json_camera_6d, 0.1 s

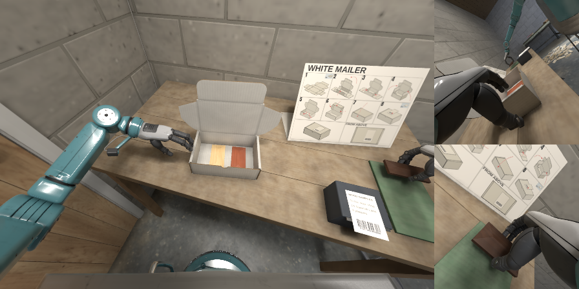R 655 82 531, 1 60 80, 28 -77 57, 51, tips 15 10 124, 22 76 125, 4 75 125. L -130 20 533, 47 56 68, -88 27 38, 72, tips 15 -3 125, 21 -90 126, 4 -90 126. Base. Head 0 52. Camera 520, 0 -62 -78
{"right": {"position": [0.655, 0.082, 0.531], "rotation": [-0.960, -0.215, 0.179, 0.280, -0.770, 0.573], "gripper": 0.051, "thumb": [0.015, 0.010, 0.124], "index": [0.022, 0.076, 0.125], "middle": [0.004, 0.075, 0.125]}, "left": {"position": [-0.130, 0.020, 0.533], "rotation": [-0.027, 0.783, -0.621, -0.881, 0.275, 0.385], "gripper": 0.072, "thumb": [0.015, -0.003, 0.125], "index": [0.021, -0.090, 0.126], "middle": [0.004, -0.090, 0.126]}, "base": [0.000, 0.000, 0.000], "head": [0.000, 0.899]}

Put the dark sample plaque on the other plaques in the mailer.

{"right": {"position": [0.652, 0.052, 0.495], "rotation": [-0.960, -0.216, 0.179, 0.280, -0.772, 0.571], "gripper": 0.036, "thumb": [0.016, 0.030, 0.122], "index": [0.021, 0.064, 0.124], "middle": [0.004, 0.068, 0.124]}, "left": {"position": [-0.130, 0.020, 0.533], "rotation": [-0.027, 0.783, -0.621, -0.881, 0.275, 0.385], "gripper": 0.072, "thumb": [0.015, -0.004, 0.125], "index": [0.021, -0.090, 0.126], "middle": [0.004, -0.090, 0.126]}, "base": [0.000, 0.000, 0.000], "head": [0.002, 0.898]}
